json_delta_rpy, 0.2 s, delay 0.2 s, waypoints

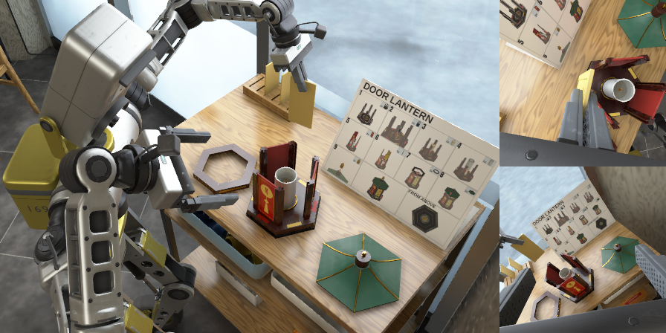R 322 -167 547, 73 49 -48, 43 -87 -24, 110. L 486 297 347, 34 -18 -92, -49 -87 -1, 3. Base. Camera 410 -696 1133, -4 67 -74, 100 5 -1

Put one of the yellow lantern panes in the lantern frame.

{"right": {"position": {"x": 0.7, "y": 0.2, "z": 0.1}}, "left": {"position": {"x": 12.9, "y": -59.5, "z": -15.0}, "rotation": {"roll": -0.5, "pitch": -0.1, "yaw": -9.0}, "grip": 0.00}}
